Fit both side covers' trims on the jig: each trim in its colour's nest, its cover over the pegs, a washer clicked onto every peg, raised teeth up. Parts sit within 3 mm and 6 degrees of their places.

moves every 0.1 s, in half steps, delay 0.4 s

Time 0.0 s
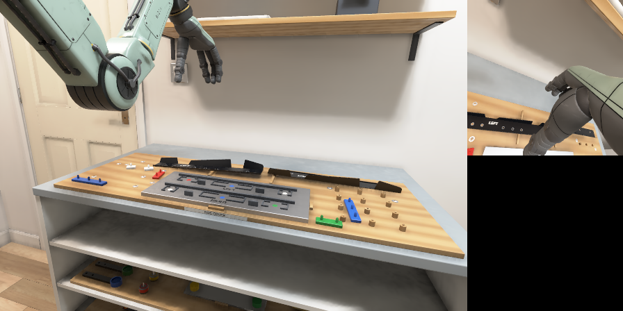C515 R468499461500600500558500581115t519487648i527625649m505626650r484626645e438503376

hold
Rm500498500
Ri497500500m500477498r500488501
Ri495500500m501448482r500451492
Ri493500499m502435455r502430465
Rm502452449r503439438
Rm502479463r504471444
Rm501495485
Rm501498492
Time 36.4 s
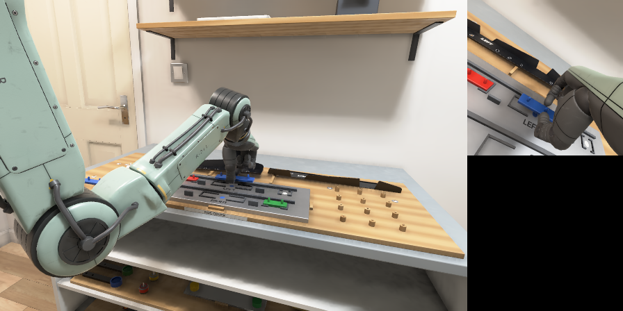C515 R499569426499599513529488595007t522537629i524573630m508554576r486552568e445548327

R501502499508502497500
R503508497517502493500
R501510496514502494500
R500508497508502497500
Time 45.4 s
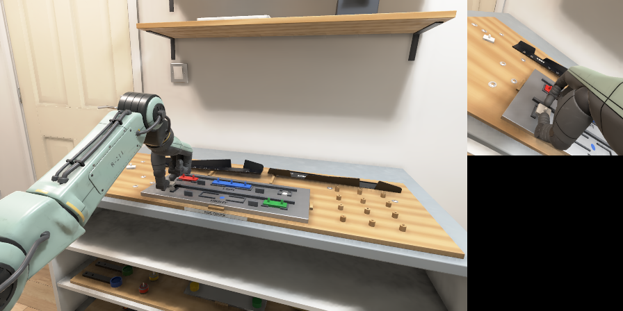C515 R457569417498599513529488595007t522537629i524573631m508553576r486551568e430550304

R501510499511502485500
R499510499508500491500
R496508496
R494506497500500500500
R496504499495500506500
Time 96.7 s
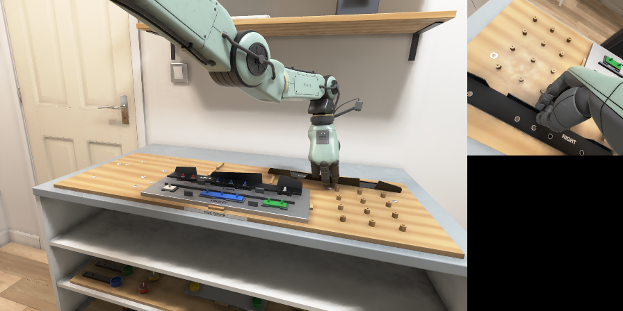C515 R573569439528587540473547416000t519545649i532564650m508565650r487548580e500491386

Rt504529487i495484493m499486492r500500497
Rr500500497
Ri497483493r500500497
R500490500r500501497
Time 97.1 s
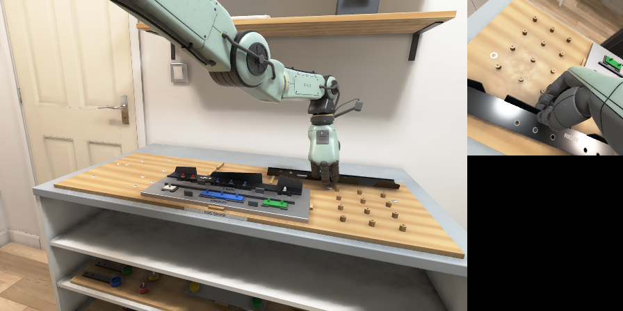C515 R573569440528587540473547416000t519548648i531562650m508564649r487548576e500491386

R500472500r500501497
R497450499501496502500
R492434498501490502500r500501497
R487436493498484501500
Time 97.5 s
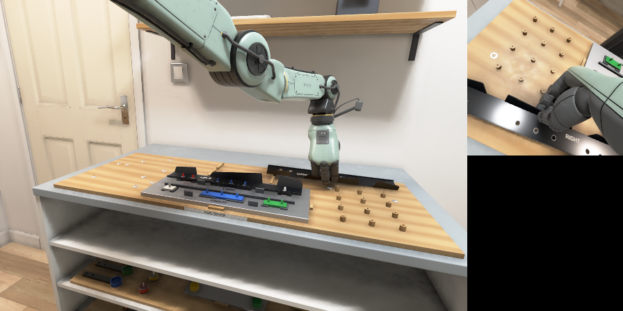C515 R573568440528587540473547416000t519548648i531562650m507564649r487549573e500491386

R479460491497474499500
R472484490497466499500r500501498
R468498488496462500500
R469500489496462500500
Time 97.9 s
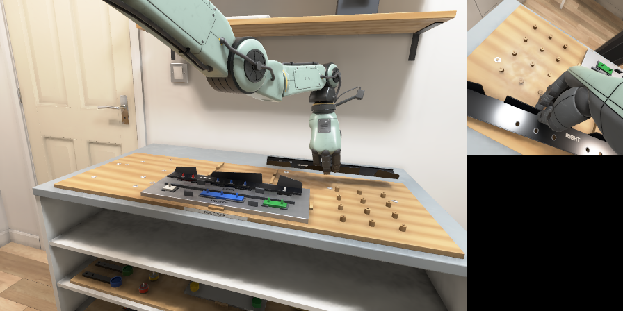C515 R572556439526587541477547415000t519548648i531562650m507564649r486550570e497496384

R469502489497462499500
R471500489497462499500
R471500489497462499500
R469500489497462499500
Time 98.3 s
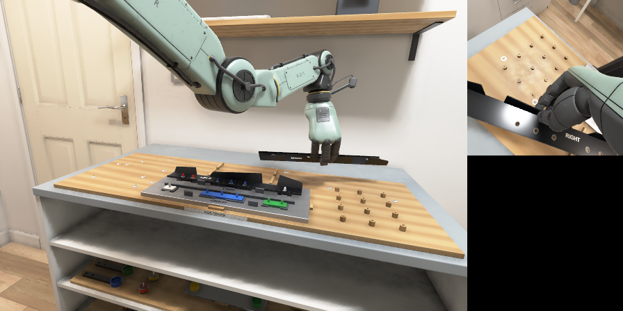C515 R564553437513589544503544410000t519548648i531562650m507564649r486551567e492506380

R469502489497464499500
R470500491497464499500
R470500491497462499500
R471500489498462496500
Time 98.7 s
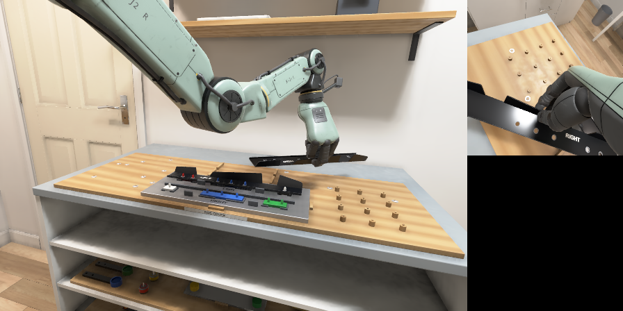C515 R558553434502589545527543414000t519548648i531562650m507564649r486551567e486514375

R471500489498462496500
R469500489497464499500
R468500492497464499500
R468500492499462498500
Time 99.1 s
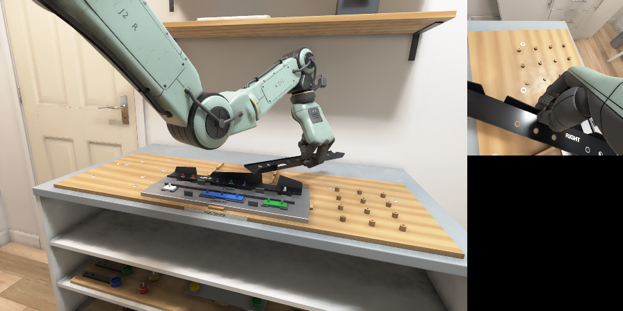C515 R551553432490590542551541424000t519548648i531562650m507564649r486551567e480521371

R470500491499462498500
R469498489499462498500
R468498492501462497500
R468500492501462497500
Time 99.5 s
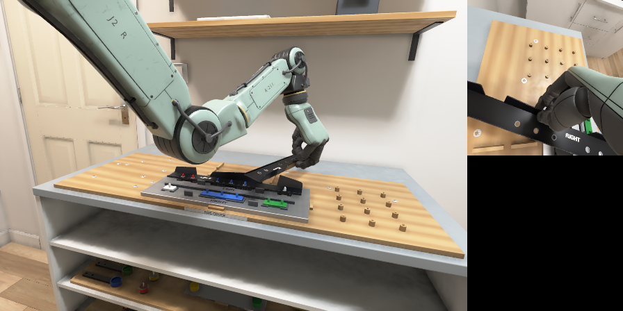C515 R544553430481591536571538441000t519548648i531562650m507564649r486551567e476526367

R469500489498464496500
R470500491498464496500
R468500492499462498500
R468500492501462497500
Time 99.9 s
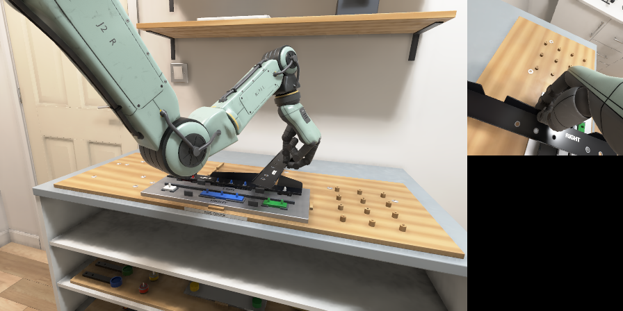C515 R537553428473592529586536464000t519548648i531562650m507564649r486551567e471530362

R467500490501462497500
R467498490502464499500
R467500490502464499500
R467500490501462497500
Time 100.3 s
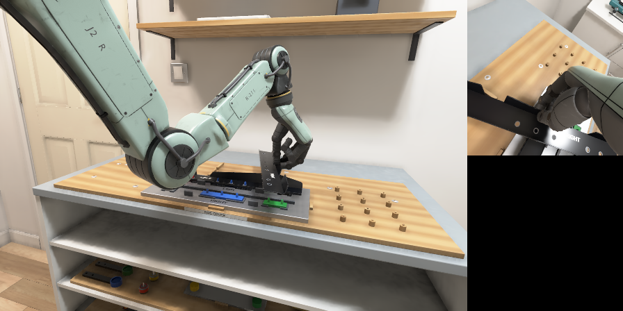C515 R528553425468593518594533493000t519548648i531562650m507564649r486551567e467533358

R467500490501462497500
R468498492502462499500
R468500492502462499500
R467500490501464497500
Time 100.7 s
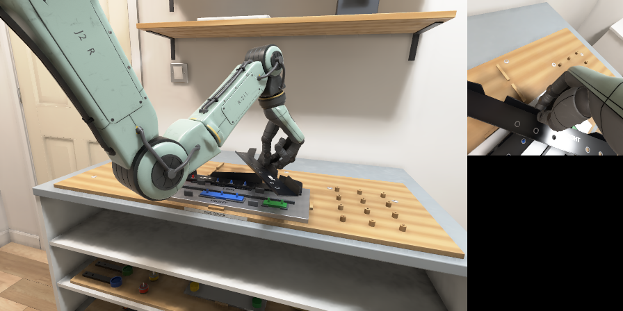C515 R522553423466594511593532517000t519548648i531562650m507564649r486551567e463536353

R467500490502464499500
R466498491502462499500
R467498490502462499500
R467500490502462499500
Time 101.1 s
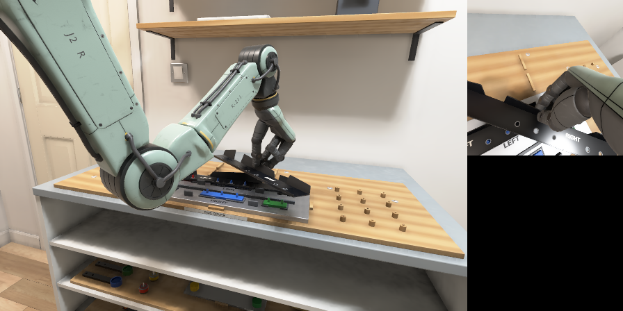C515 R514553420467594500584529547000t519548648i531562650m507564649r486551567e460538350

R467500490502464499500
R466500491504464500500
R465500490504462500500
R467500490502464499500
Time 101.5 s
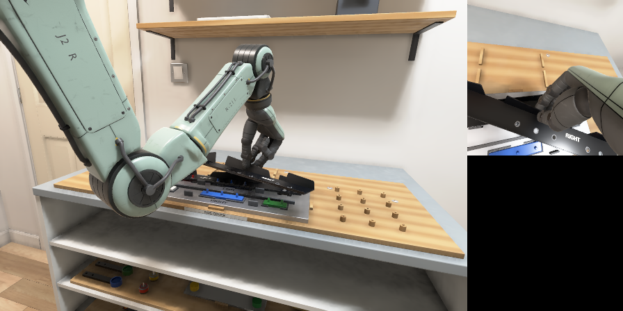C515 R507553418469595493569527567000t519548648i531562650m507564649r486551567e458539347

R470504491502466499500
R473508492503470501500
R478512494501476502500
R486510496501484502500m500487493
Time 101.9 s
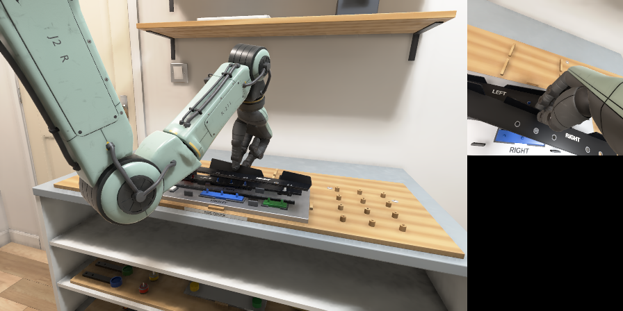C515 R499553415474596487545524586000t519548648i531562650m507564649r486551567e455541344

R495506498
hold
hold
R500504500503504501500
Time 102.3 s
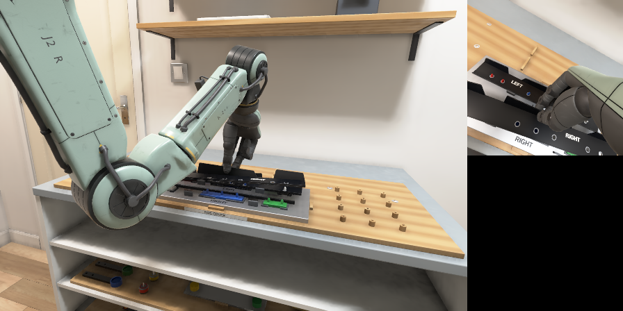C515 R495555414477596483529523593000t519548648i531562650m507564649r486551567e454541343

R502508499503508501500
R502514499505512502500
R502516499508514502500
R504514498507512501500
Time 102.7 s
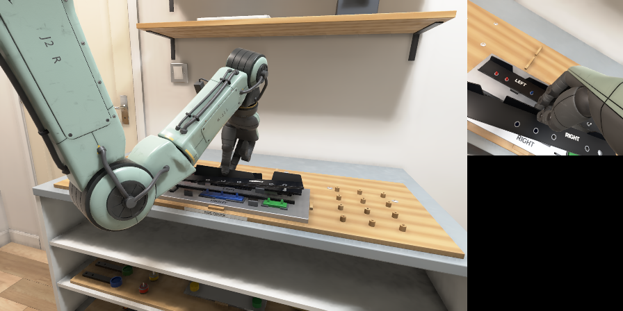C515 R495556414476596484528523593000t519548648i531562650m510564649r486551567e453541342

R504510500504508500500
hold
R500502500502502499500
hold
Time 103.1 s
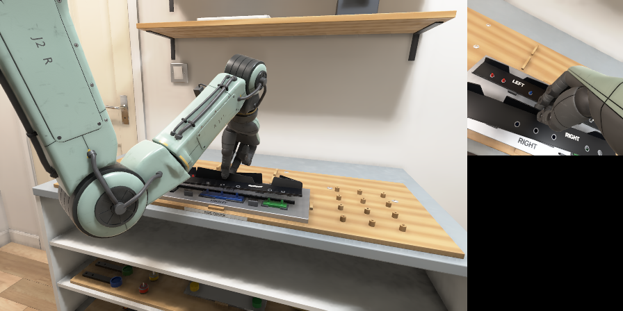C515 R495559414474596490536519591000t519548648i531562650m510564649r486551567e450543338

hold
R499500498504500498500
R499502498506500499500t505529487
R499506498506500499500
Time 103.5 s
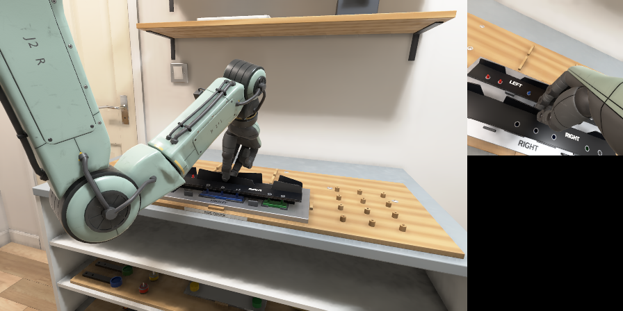C515 R495560414474596493538517591000t519548648i531562650m510564649r486551567e449543337

R499510498504500498500
R499510498
R498510501
R500512500
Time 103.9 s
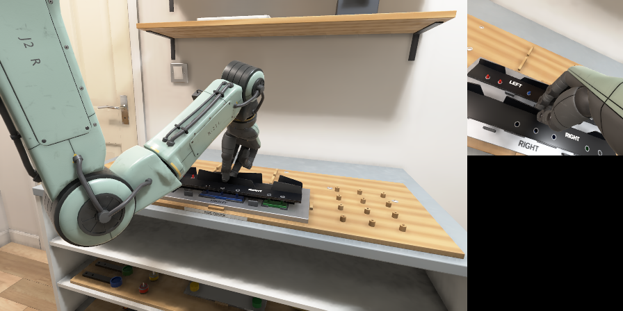C515 R495560414475597496539514591000t520548648i531562650m510564649r486551567e447543335

R500512500
hold
hold
R500500500
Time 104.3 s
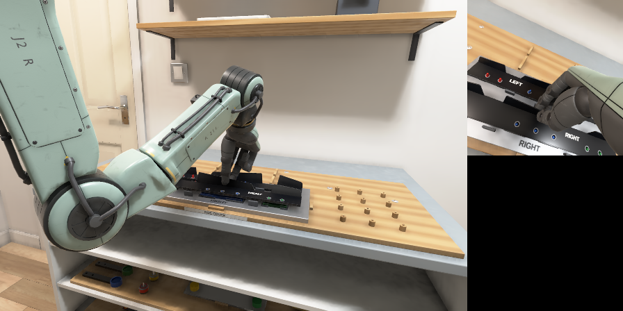C515 R495563414475597497539513591000t520548648i531562650m510564649r486551567e446544334

hold
Rt504522491i496488495m497490495
Rt501508498i499496499m499497499
Rt500499500i501500500m501500500
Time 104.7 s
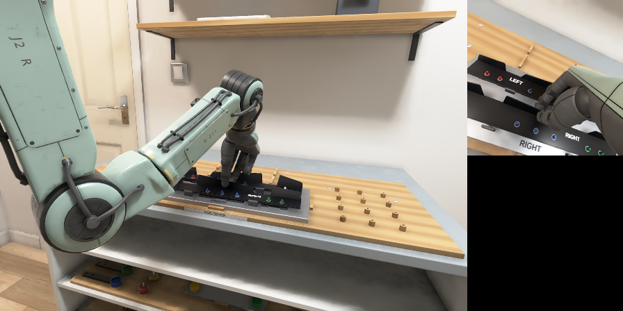C515 R495564414475597497539513591000t520548648i531562650m510564649r486551567e446544334

Ri501500500m501501500
Rt500500499i500501499
Rt500500499m500501499
Rt500498499i499503499m500503499
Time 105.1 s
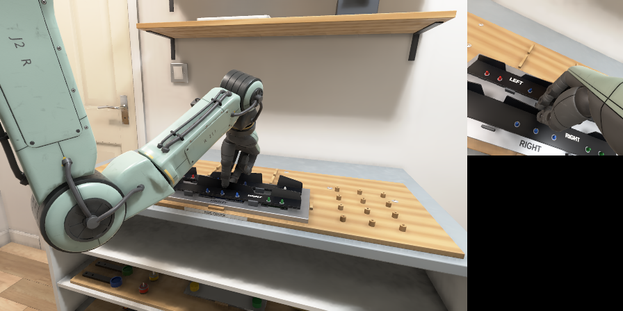C515 R495564414475597497539513591000t520546649i532563651m510565650r486551567e446544334

Rt500493500i499509500m500507500r500499504
Rt500490501i499512500m499508501r500497507
Rt500493501i500509500r500498509
Rt500498500i500504500m498503500r500499507
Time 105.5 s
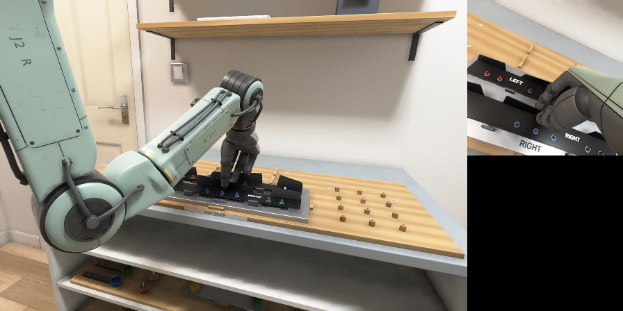C515 R495564414475597497539513591002t519545648i531564650m510567649r486551567e446544333

Rt500501500m499501500r500500505
R500498500r500500503
R500486504
R499472507r500500501
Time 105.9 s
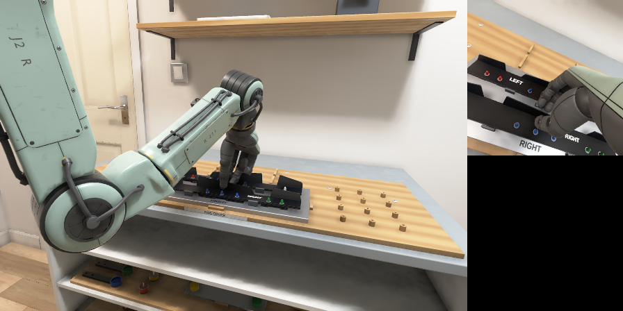C515 R495564414475597497539513591019t519537648i531575650m509575650r486549577e446544334

R493460508502502499500
R482454505502504499500
R462468502501508497500
R444488498501512497500
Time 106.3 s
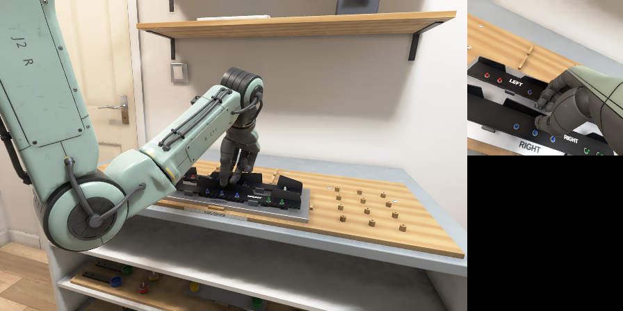C515 R495561415475597497539513591018t519538648i531575650m508575650r486549579e447543335

R447498499501510497500
R463500500501506497500
R484502500
hold
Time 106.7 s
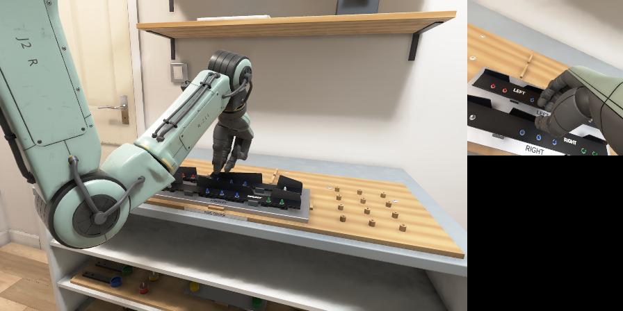C515 R487554415477597499545511589018t519538648i531575650m509575650r486549579e444544333

hold
hold
hold
Rt500494501i500507502m499496497
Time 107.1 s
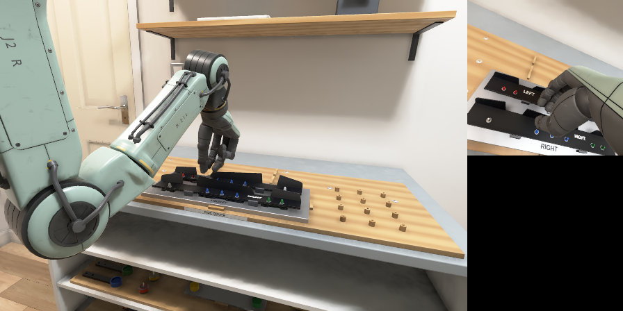C515 R483554415479598500547510588018t519538648i531575650m509575650r486549579e441544331

Rt499479503i497523504m498483483
Rt500462502i494538502m498476461
Rt500457498i490540496m500485452
Rt501469496i493527495m501495460
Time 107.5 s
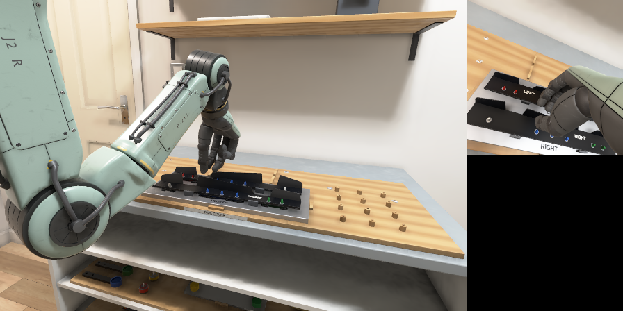C515 R483554415478598500547510588019t519537649i531577650m508574649r486549579e441544331

Ri495513496m501501479
Rm501500491
hold
R500498500t500501500i499499500
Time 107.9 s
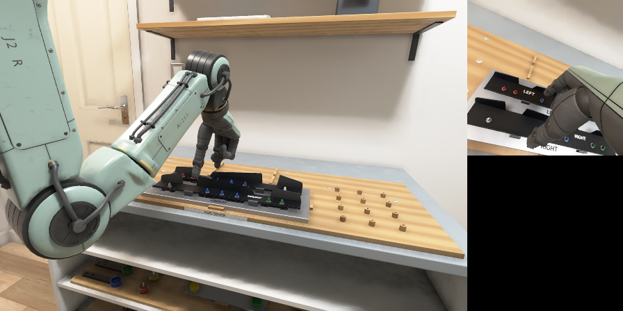C515 R483554415478598500547510588074t519493649i522618651m507552598r486549579e441544331

R498486501t500504501i499495501
R496476500500502500500t500505501
R487480500500504500500t500507501i500495501
R476490502502506499500t500506500i500493500
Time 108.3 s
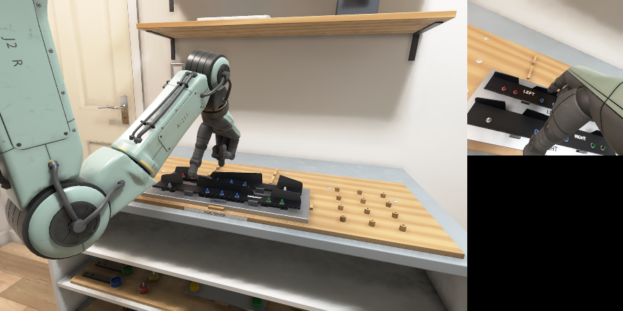C515 R483554415478598500547510588082t520488648i520625649m508552590r486549579e441544331

R470496503501508497500t500504500
R466498505501508497500t500504500i500494500
R468500504501508497500t500504500i500494500
R468500504501508497500t500505500i500493501
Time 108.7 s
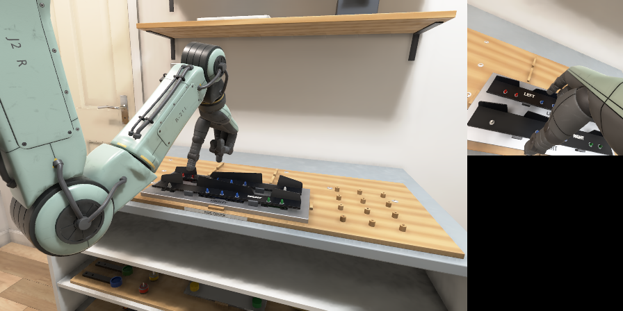C515 R479550416479598502550509586068t520496649i519615650m508552590r486549579e440544331

R468500504501508497500t500504500i500494500
R468500504501508497500t500504500i500494500
R468500504502508499500t499504500
R468500504502508499500t500504500i500495497
